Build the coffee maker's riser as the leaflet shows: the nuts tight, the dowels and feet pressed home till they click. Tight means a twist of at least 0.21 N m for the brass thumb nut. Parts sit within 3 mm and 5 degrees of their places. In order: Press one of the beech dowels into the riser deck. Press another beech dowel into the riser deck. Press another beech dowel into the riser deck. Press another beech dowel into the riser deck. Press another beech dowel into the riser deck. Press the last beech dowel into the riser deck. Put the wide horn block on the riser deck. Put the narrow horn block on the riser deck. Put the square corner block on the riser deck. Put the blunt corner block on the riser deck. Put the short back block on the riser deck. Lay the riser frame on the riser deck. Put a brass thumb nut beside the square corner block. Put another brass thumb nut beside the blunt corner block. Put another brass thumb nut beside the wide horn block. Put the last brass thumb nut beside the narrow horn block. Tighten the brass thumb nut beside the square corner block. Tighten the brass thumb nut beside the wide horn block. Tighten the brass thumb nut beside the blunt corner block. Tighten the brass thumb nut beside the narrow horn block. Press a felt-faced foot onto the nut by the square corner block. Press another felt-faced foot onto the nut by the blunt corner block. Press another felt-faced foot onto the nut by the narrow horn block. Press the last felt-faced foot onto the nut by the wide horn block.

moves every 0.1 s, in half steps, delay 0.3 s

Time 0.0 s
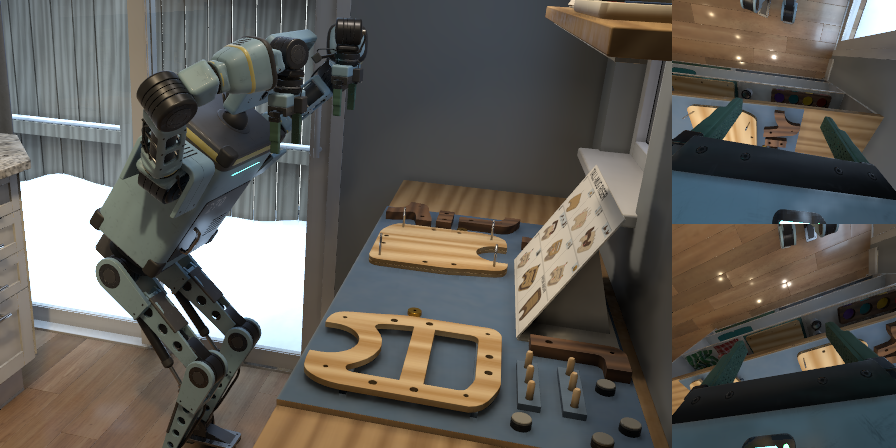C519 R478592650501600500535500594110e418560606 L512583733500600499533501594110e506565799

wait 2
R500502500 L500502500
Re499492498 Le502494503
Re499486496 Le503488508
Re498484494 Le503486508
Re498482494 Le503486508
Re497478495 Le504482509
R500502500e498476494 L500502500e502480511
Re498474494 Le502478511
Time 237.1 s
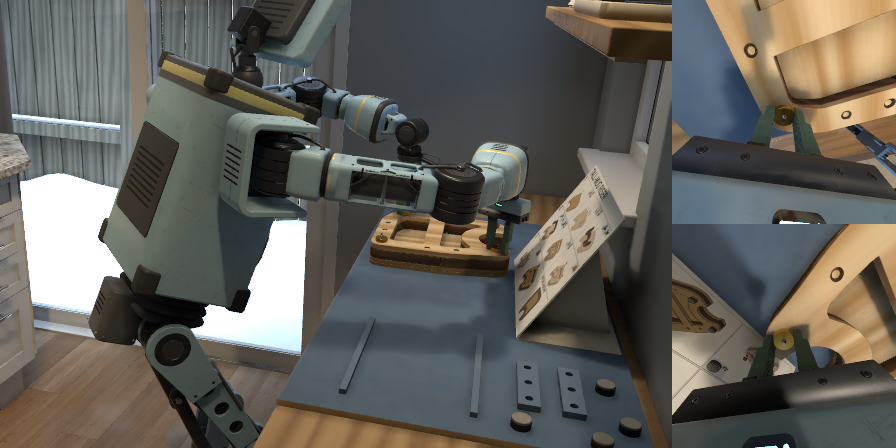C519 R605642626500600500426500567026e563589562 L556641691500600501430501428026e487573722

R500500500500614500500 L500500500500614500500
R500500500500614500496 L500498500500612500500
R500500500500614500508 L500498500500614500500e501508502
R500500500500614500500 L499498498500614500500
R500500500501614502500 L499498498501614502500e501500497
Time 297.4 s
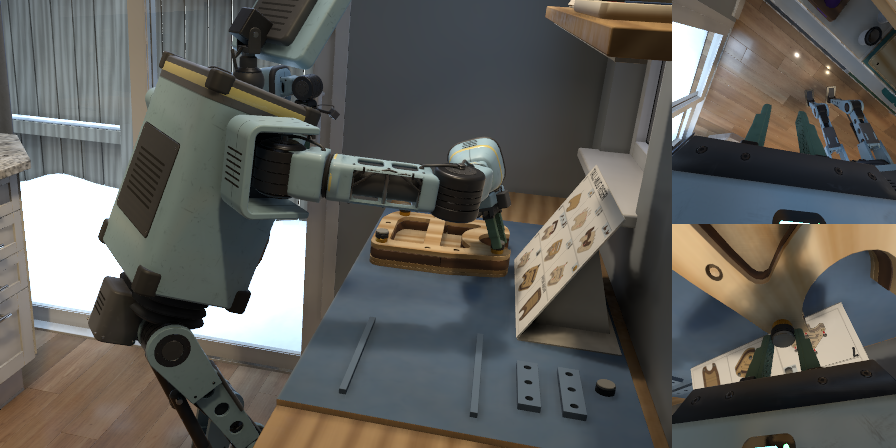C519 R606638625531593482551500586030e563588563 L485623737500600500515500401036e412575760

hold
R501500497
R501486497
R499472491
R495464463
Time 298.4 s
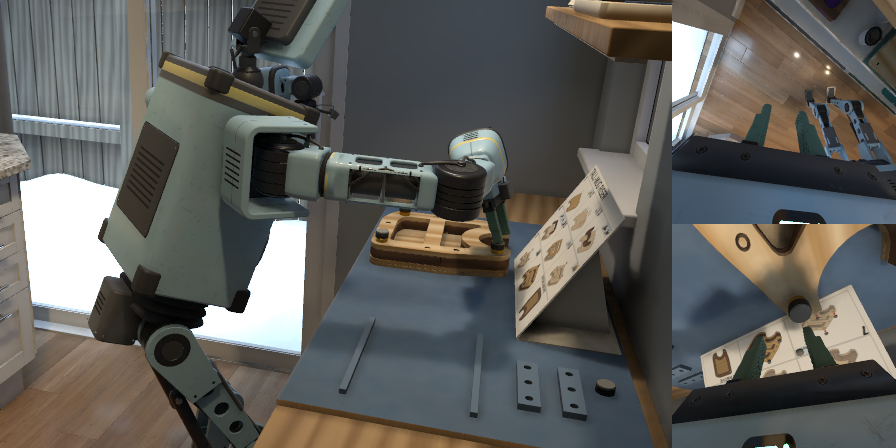C519 R604630615533593482550499586053e562585555 L485623738500600500515500401036e412575760

R483502372
R483502372496500498500
R484504371
R485502373498500497500
R484502374
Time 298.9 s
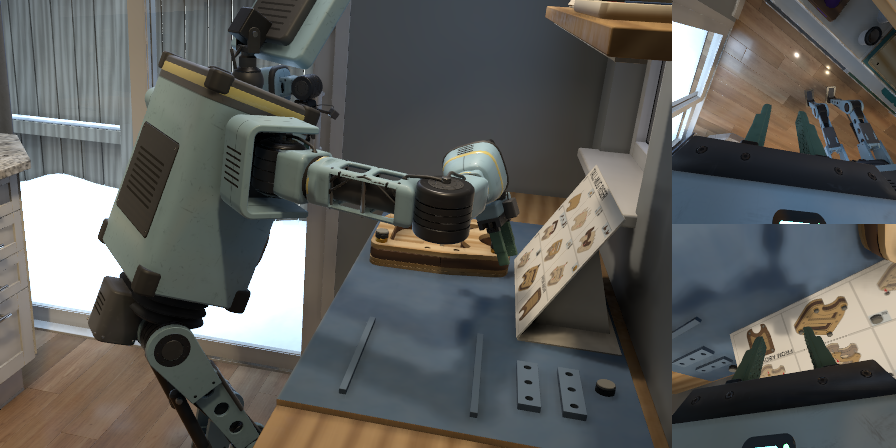C519 R599630580536591480549500587053e551585524 L485623737500600500515500401036e412575760

R484502374498500497500
R490502372498500497500
R501502375498500497500
R526500380498500497500
R553502388498500497500e470502484
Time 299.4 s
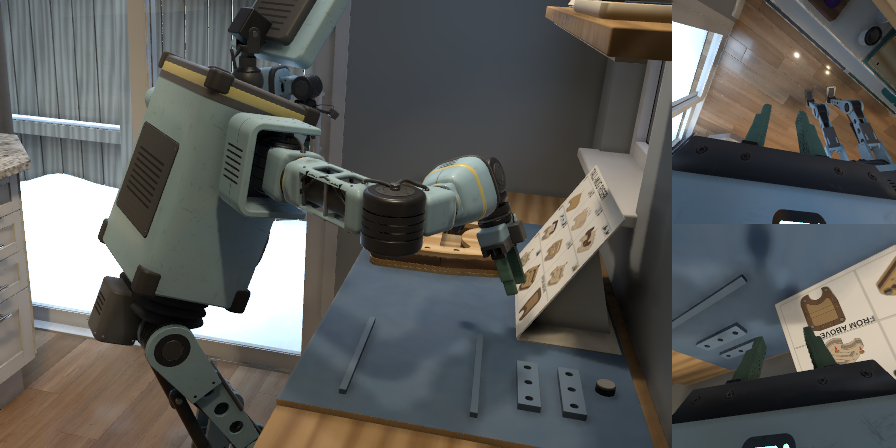C519 R595630545539590478549500587053e528582499 L485623737500600500515500401036e412575760

R576508397497500495500
R586518409
R579542428498502497500
R566558451
R544554473
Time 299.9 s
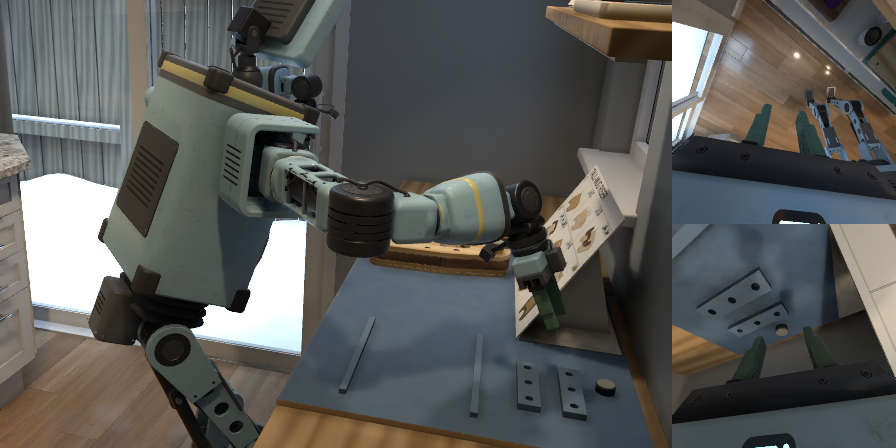C519 R607631514541588476549500587053e515580492 L485623737500600500515500401036e412574760

R526536488
R511518498
hold
R499502503
hold
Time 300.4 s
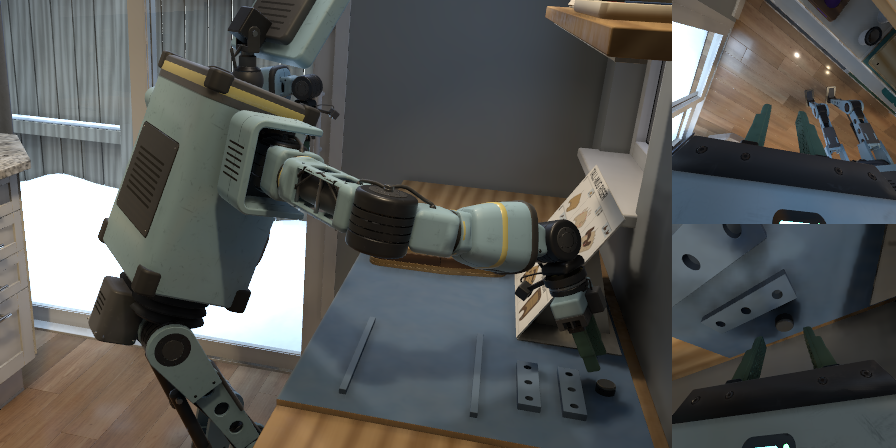C519 R619643503542587475550501587053e523582496 L485623737500600500515500401036e412574760

hold
hold
R500502500
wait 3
R506510498
R511520495
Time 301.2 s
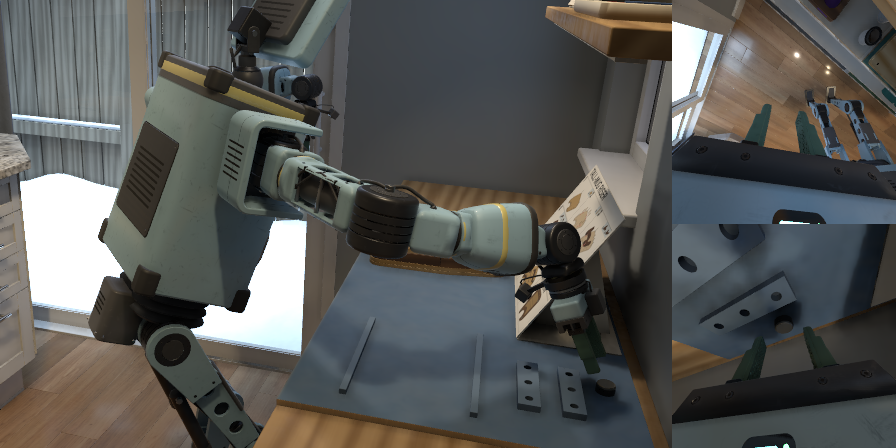C519 R619644503542587475550501587053e523582496 L485623737500600500515500401036e412574760

R518532491
R520538487
R519534490
R513524491
R505512497
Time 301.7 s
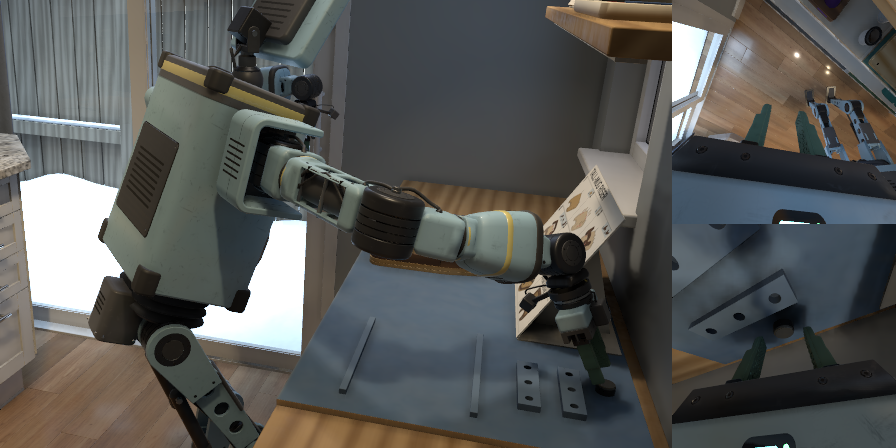C519 R622649502542587475550501587053e526583498 L485623737500600500515500401036e412574760

hold
R500500500
R500500500500500500460
R500500500500500500460
R500500500500500500460
R500500500500500500461
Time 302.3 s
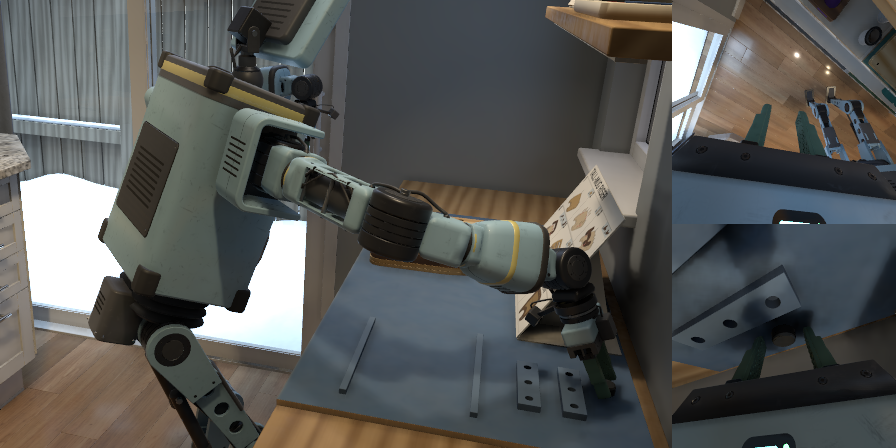C519 R624653501542587475549501587053e529584500 L485623737500600500515500401036e412574760

hold
hold
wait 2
R500484500
R497462502
R479432512
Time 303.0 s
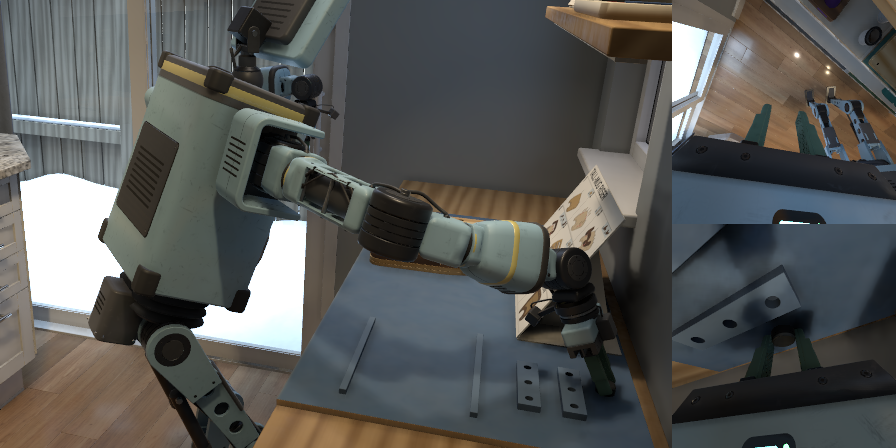C519 R625653501542587475549501587031e529584500 L485623737500600500515500401036e412574760

R457412526
R434412546500498500500
R417428567500496500500e450490471
R409458584498494501500e456500477
R411486597499492503500
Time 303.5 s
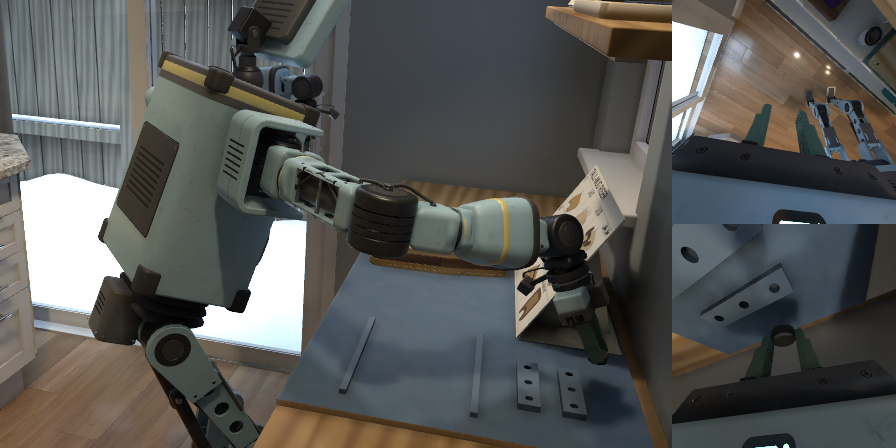C519 R618638505543587475549500587031e523582496 L485623737500600500515500401036e412574760

R427498614501492502500
R450500627501492502500
R483498634501490502500
R509498636501490502500
R520500638500492500500
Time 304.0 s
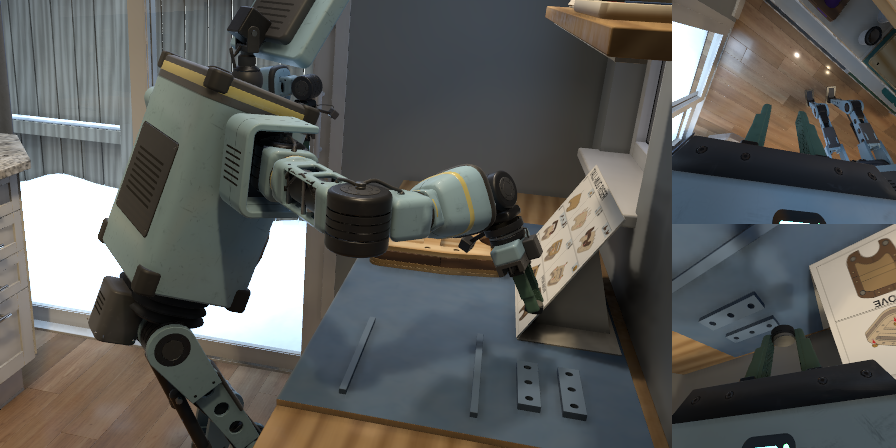C519 R597629531544587478544500590031e514580491 L485623737500600500515500401036e412574760

R521498637500494500500
R521498637500492500500e593510590
R521496637500492500500
R523496636500492500500
R523496636500492500500
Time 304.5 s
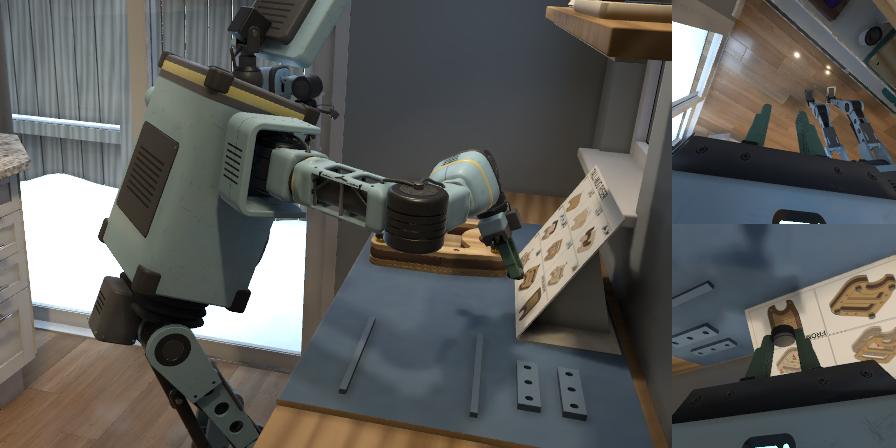C519 R600629568545587482537500593031e537583507 L485623737500600500515500401036e412574760

R522498634500492500500
R520496635502492499500
R521496637502492499500
R521496637502492499500
R523498636502492499500
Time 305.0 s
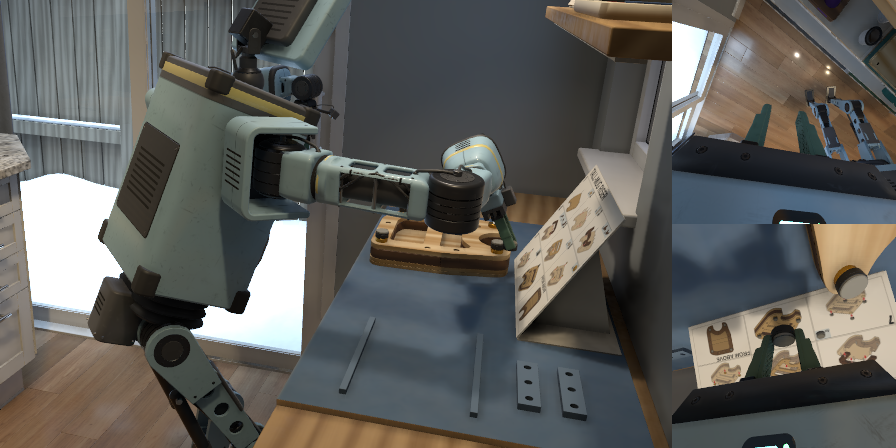C519 R606628605546588485530501595031e557585537 L485623737500600500515500401036e412575760

R523498636499492498500
R523496636501492497500
R522494634502490499500
R520496617502492499500
R518496596502494499500
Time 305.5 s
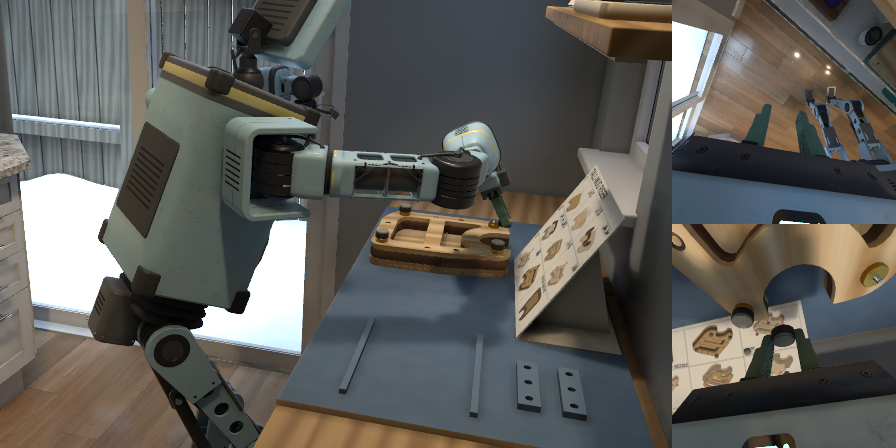C519 R612628642546588488524501597031e563585572 L485623737500600500515500401036e412575760

R515500574501494497500
R510512548
R507520524
hold
hold
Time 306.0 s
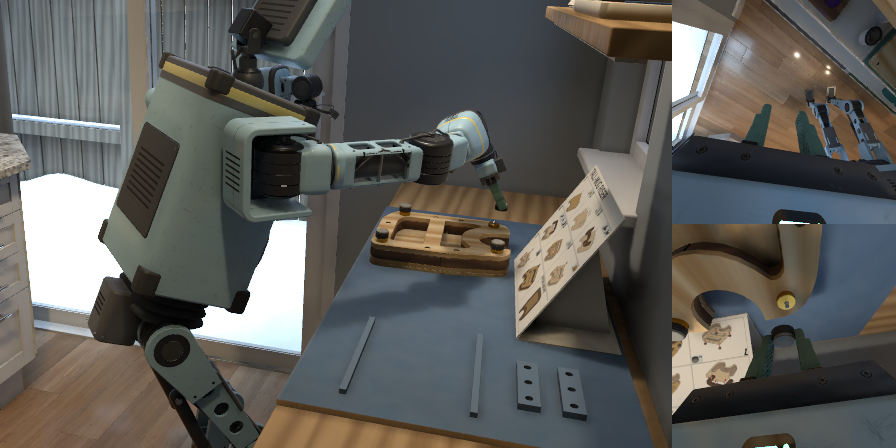C519 R616628669547588491518500598031e555583605 L485623738500600500515500401036e412575760

R502500499
hold
hold
R491506501
R485512503501500502500
R485522503
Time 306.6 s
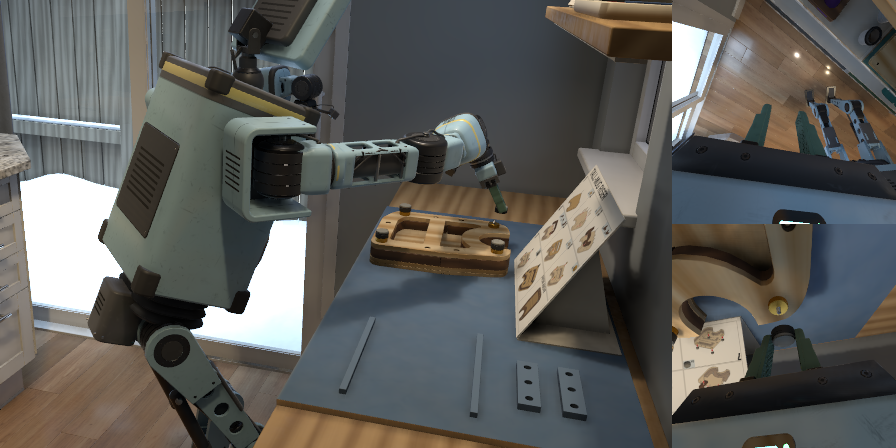C519 R617630671548587491518500598031e552584609 L485623737500600500515500401036e412575760

R487530502
R493528500
R500520500
hold
R500506500
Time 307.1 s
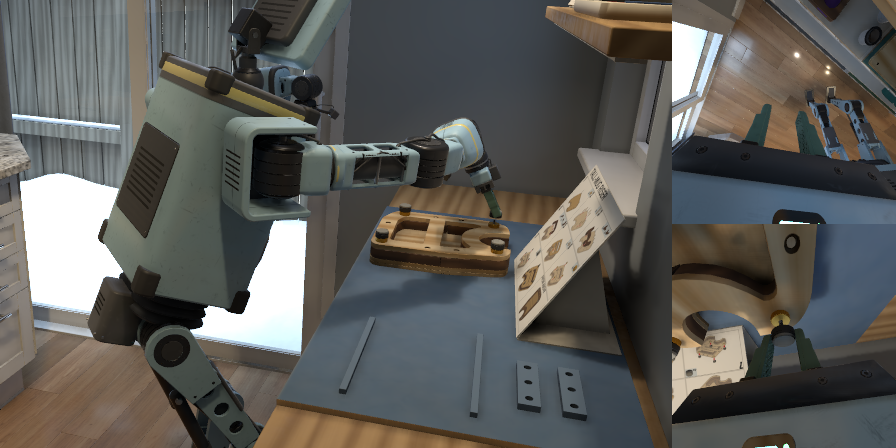C519 R614635672547588492518500598031e553586608 L485623737500600500515500401036e412575760

hold
hold
R500508500
R503516501
R504522499
R504530499
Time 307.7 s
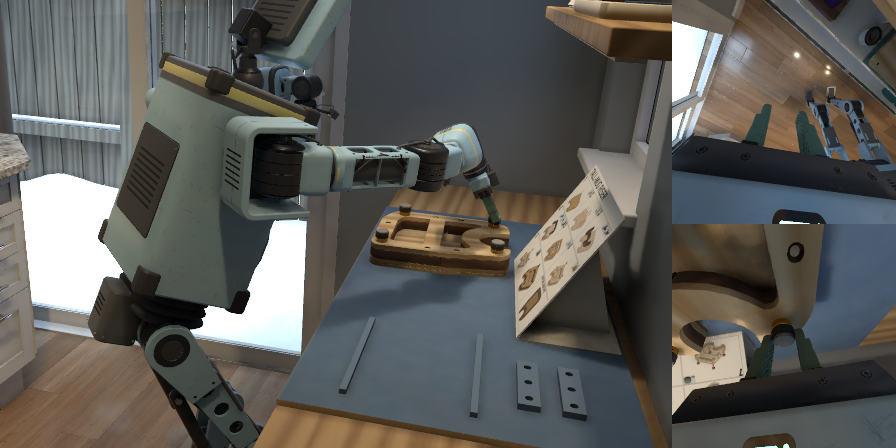C519 R614637671547588492518500598031e553587608 L485623737500600500515500401036e412575760

hold
R504530499
R504522499
R502514499
R500506500
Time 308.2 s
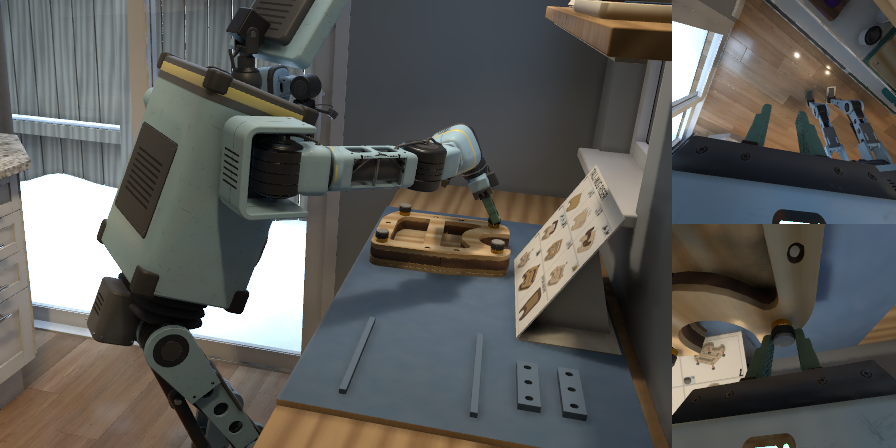C519 R614638671549587492518499598031e553588608 L484623737500600500515500401036e412575760

R498500501
R498498501
hold
hold
hold
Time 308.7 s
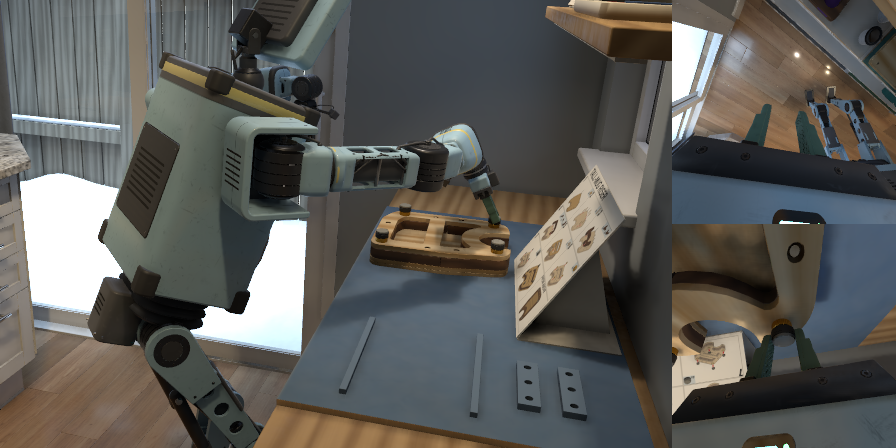C519 R614638671548588491518500598031e553588608 L485623737500600500515500401036e412575760

hold
R500502500500500500514
hold
R500502500
hold
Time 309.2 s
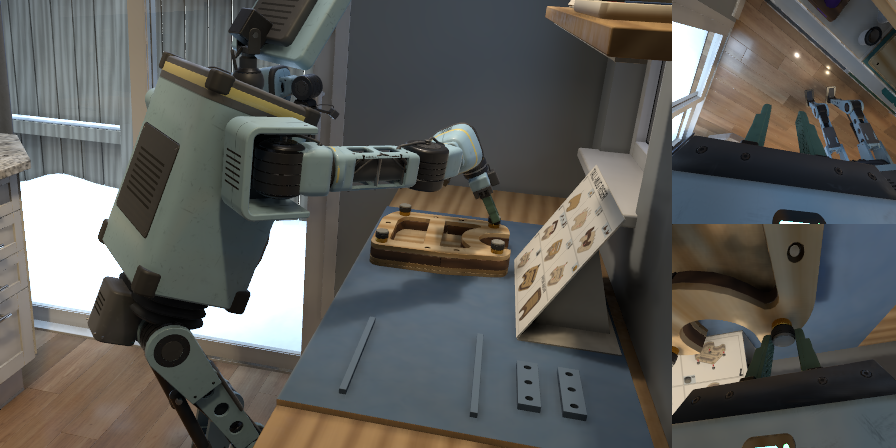C519 R614637672547588491518500598033e553587608 L485623737500600500515500401036e412575760

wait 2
R500498500
R500488500
R500476500499500503500
R500476500504500517500
R500484500505500530500
R501492502505500530500
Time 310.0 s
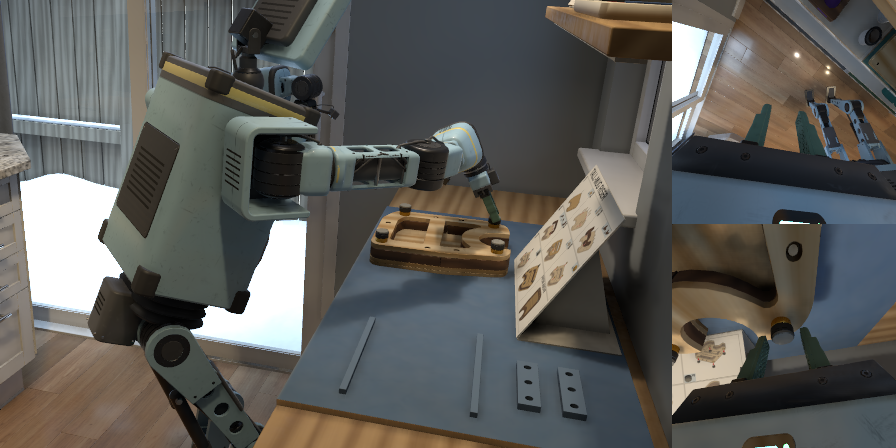C519 R614636672547588491518500598045e553587608 L485623737500600500515500401036e412575760

R499500503504500524500e455482559
R498502501504500517500e446480567
R497500499501500509500e459482546
R498504497499500503500
hold
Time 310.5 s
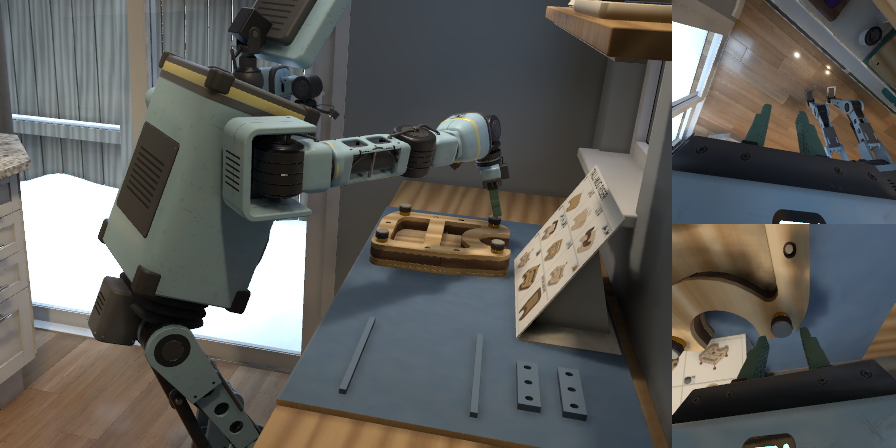C519 R614633672526596495518500598045e547582617 L485622737500600500515500401036e412575760

hold
hold
hold
R499502498500500500464
hold
hold
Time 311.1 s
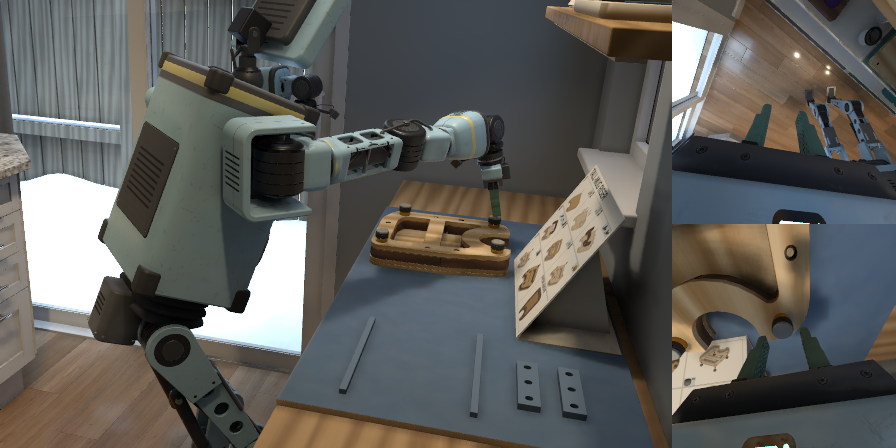C519 R613633671523597496518500598045e542580623 L485623737500600500515500401036e412574760

hold
hold
hold
hold
hold
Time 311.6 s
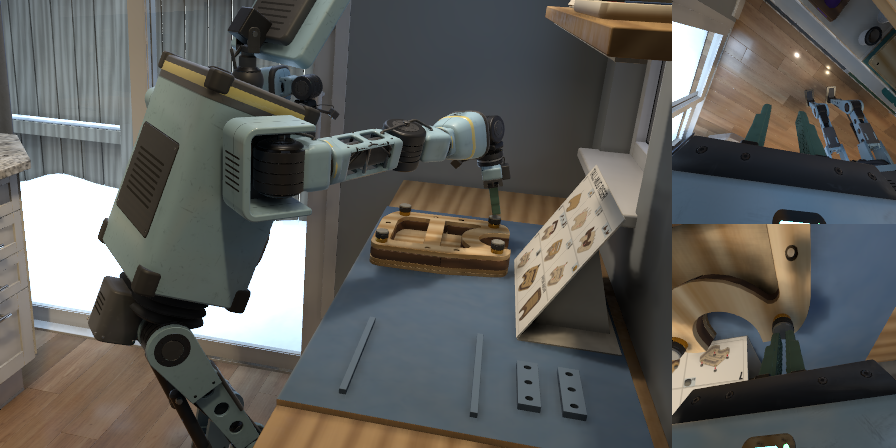C519 R613634671523597496518500598007e542580623 L485623737500600500515500401036e412574760

R499502498501500502500
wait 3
R499500498e492498510
Re483494518 B501501500
R499496498
R499504498 B501501500
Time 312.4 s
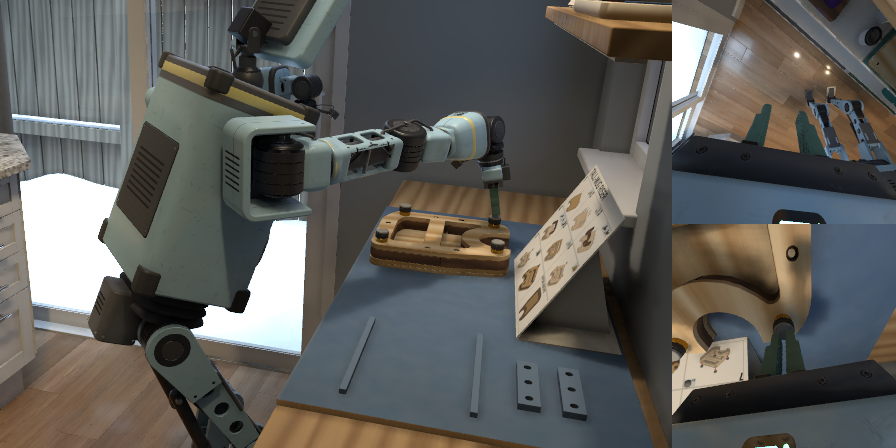C519 R613634671522597496518500598007e542580623 L485623737500600500515500401036e412574760

B501502500
R501500494
hold
hold
hold
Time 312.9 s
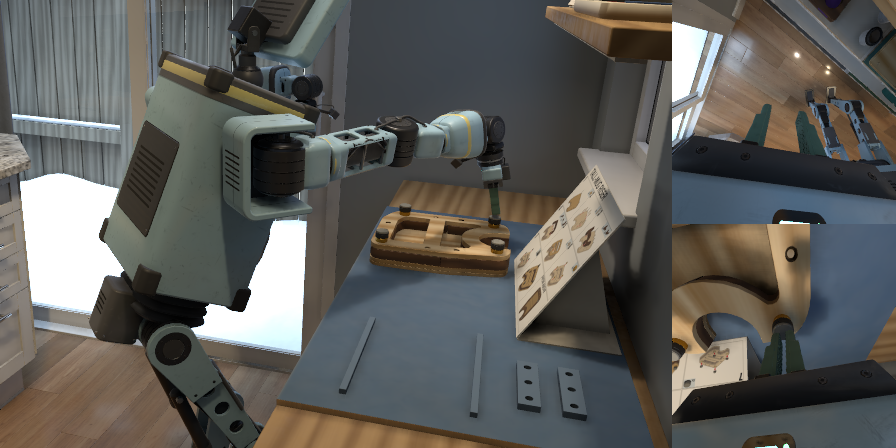C519 R613634671522597496518500598007e538579627 L485623738500600500515500401036e412574761

R503488501500500500493
R502476503e538498460
R499480491499500503500e562504427
R494494473500500507500e568512411
R490500463502500511500e556514417
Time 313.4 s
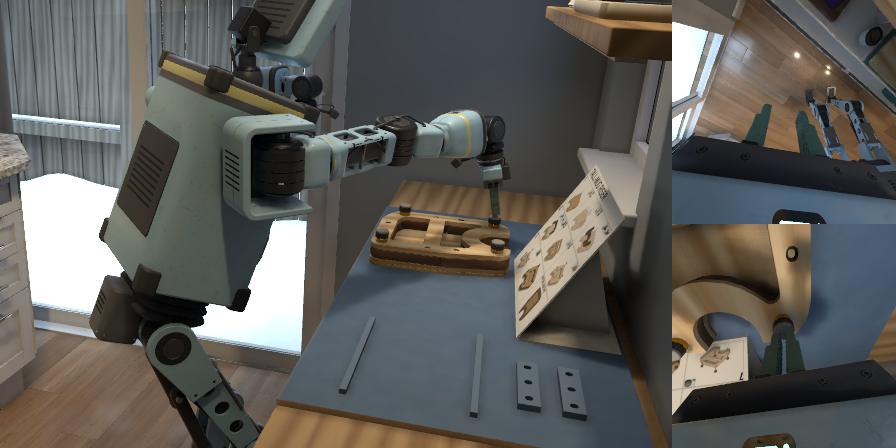C519 R613633671522597496518500598003e539579627 L485623738500600500515500401036e412574761

R487504463502500511500
R487498458502500511500
R481502443503500515500
R479502428503500519500
R479502421503500522500
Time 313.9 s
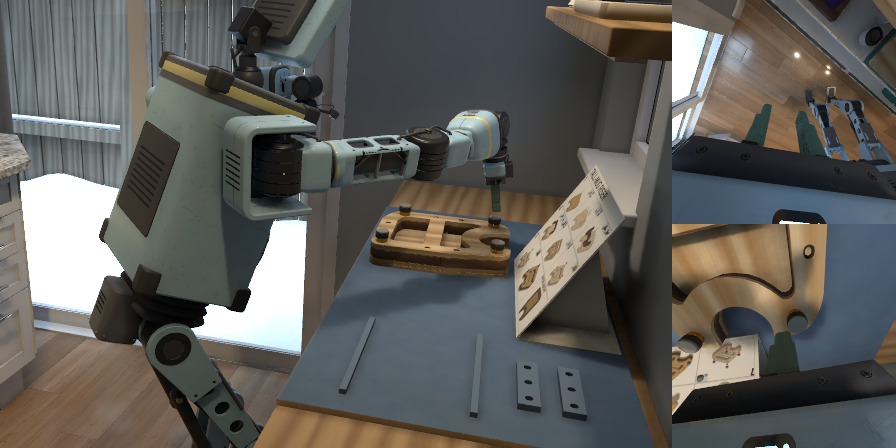C519 R612630665517598497518500598000e553581607 L485623738500600500515500401036e412574761

R480500434503500519500
R488500464
hold
hold
hold
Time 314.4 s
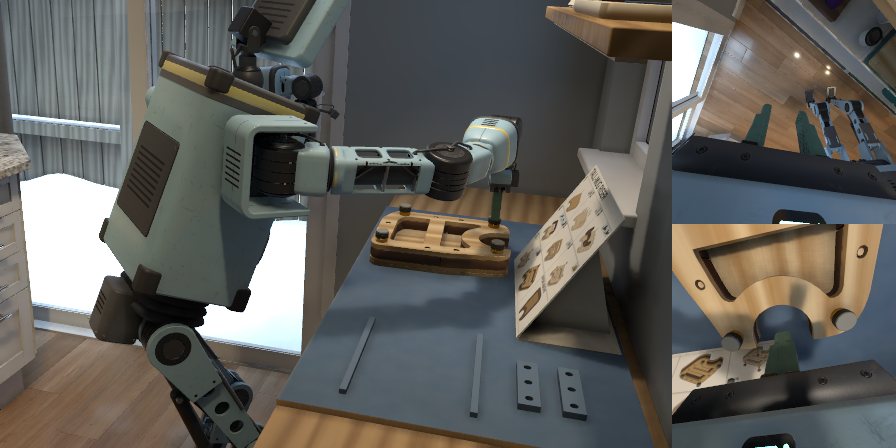C519 R606630647501600500518500598000e561585586 L485623738500600500515500401036e412574761

B502501500
B507507500
B515515500
B524523500
B529528500
